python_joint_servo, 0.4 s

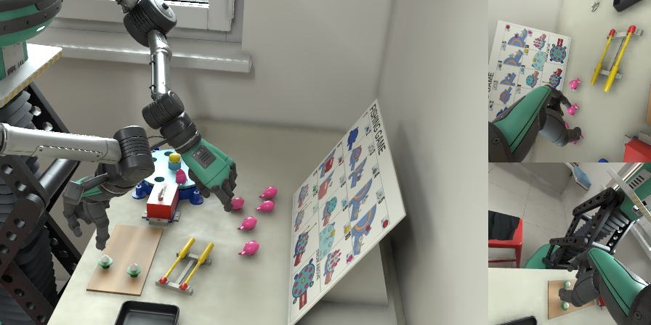R joints 53 68 -83 109 -78 82 62, 255 -254 912, 1 1 -100, -89 46 0, 24, tips 15 19 125, 15 74 126, 6 44 74, -10 40 66, -21 39 60. L joints 45 19 -86 91 8 -70 41, 433 -12 852, 16 37 -92, -82 56 8, 29, tips 15 -16 124, 15 -77 125, 6 -43 74, -10 -41 64, -21 -39 60. Torso joints 398. Base. Camera 597 -1025 1549, -9 86 -51, 99 14 5
right.servo_j([0.917, 1.195, -1.453, 1.906, -1.365, 1.432, 1.090])
right.gripper.move(0.024)
right.move_thumb(0.015, 0.019, 0.125)
right.move_index(0.015, 0.074, 0.126)
right.move_middle(0.006, 0.044, 0.074)
right.move_ring(-0.010, 0.040, 0.066)
right.move_little(-0.021, 0.039, 0.060)
left.servo_j([0.788, 0.327, -1.494, 1.583, 0.137, -1.225, 0.720])
left.gripper.move(0.029)
left.move_thumb(0.015, -0.016, 0.124)
left.move_index(0.015, -0.077, 0.125)
left.move_middle(0.006, -0.043, 0.074)
left.move_ring(-0.010, -0.041, 0.064)
left.move_little(-0.021, -0.039, 0.060)
torso.move(0.398)
base.move(0.000, 0.000, 0.000)

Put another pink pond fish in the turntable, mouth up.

right.gripper.move(0.025)
right.move_thumb(0.015, 0.020, 0.125)
right.move_index(0.015, 0.073, 0.125)
left.servo_j([0.884, 0.197, -1.357, 1.085, 0.891, -0.691, 0.156])
left.move_thumb(0.015, -0.017, 0.124)
left.move_index(0.015, -0.078, 0.125)
left.move_middle(0.006, -0.044, 0.074)
left.move_ring(-0.010, -0.041, 0.065)
left.move_little(-0.021, -0.039, 0.059)
